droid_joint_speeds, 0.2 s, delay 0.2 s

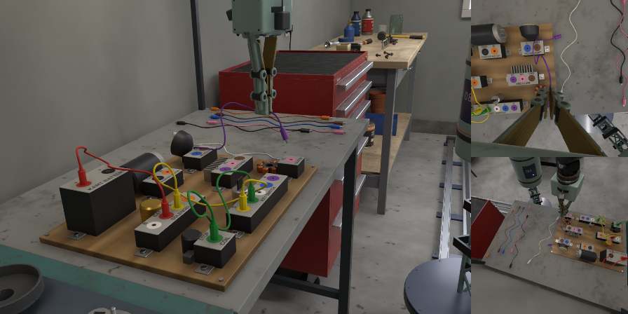R joints -5 42 110 1 27 54, 759 68 157, 2 1 -100, -76 -65 -2, 2. Torso joints 260. Base. Camera 1008 1030 397, -17 -92 -34, -98 20 -5

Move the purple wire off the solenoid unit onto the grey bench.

[0.19, -0.01, 0.43, -0.09, -0.42, -1.02, 1.00, 0.000, 0.000, 0.000, 0.00]
